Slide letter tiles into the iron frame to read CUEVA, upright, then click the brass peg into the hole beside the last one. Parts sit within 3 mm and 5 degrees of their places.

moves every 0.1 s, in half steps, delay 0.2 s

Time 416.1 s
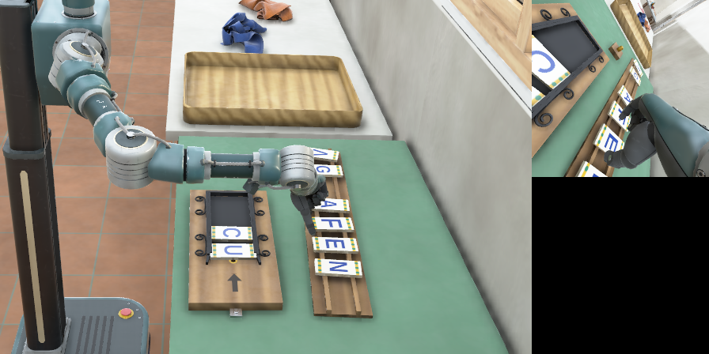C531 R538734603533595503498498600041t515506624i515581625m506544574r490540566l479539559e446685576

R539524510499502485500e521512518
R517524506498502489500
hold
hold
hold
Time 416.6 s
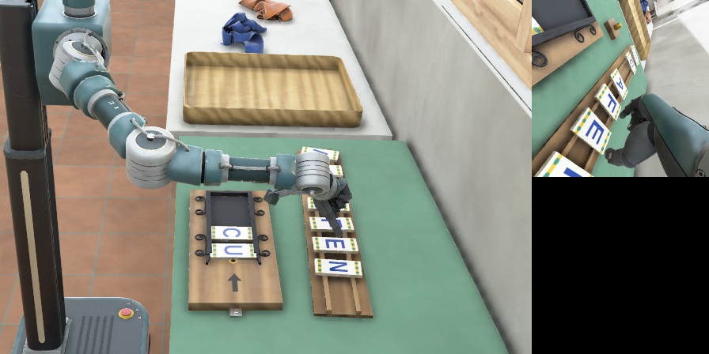C531 R554738606546589500500500600038t515510624i515583625m506544575r490540566l479539559e454688582

hold
R496512501
R494526498
R494536498500498500500
R496540499
R496538501
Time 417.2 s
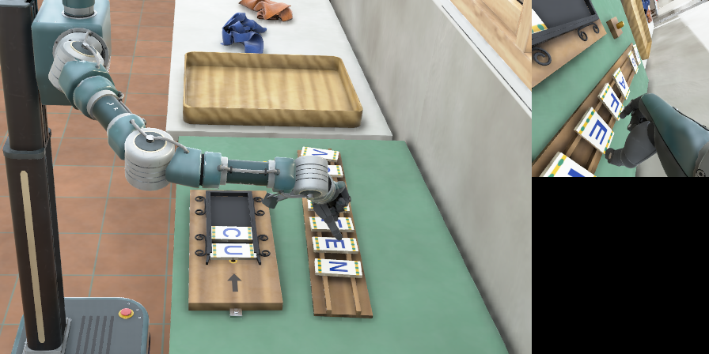C531 R553741605547588500500500600038t515510624i515583625m506544575r490540566l479539559e454690582

R497534501
R497526501
R497520503
hold
hold
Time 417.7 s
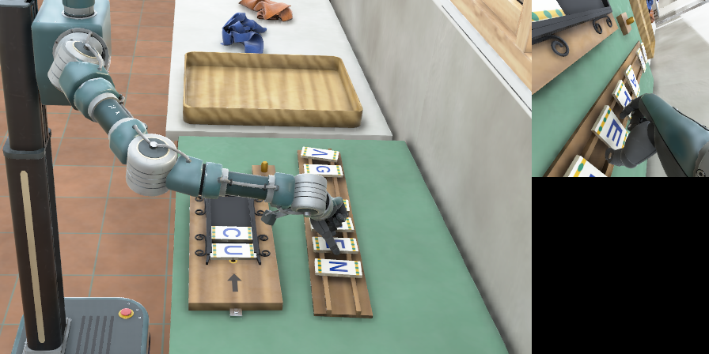C531 R553750605547589500499500600038t515510624i515583625m506544575r490540566l479539559e455694583

R497498501
hold
Rt500502500i500497500
Rt500508500i500491500
Rt500501500i500498500m500500499
Rt500506500i500494500m500500498r500500499l500500499
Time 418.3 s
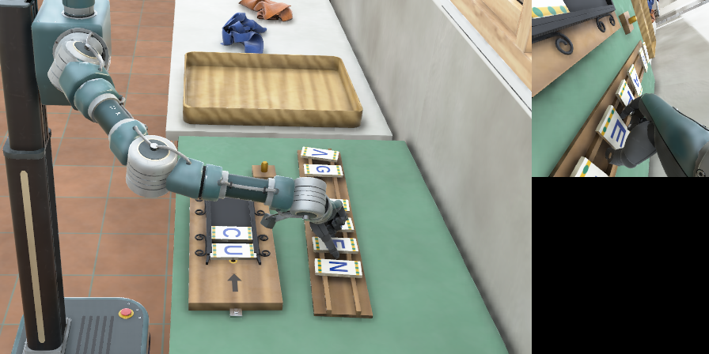C531 R553752605547588500499500600037t515511624i515582625m506544575r490540566l479539559e455694583

Rt501510499i501491499m500500497r500500497l500500497
Rt501515498i501485498m500500497l501500497
R497494503m500500497r500500497
R497480503t501515498i502485498m500500497r500500497l501501498
R497460501m500500497l501500498
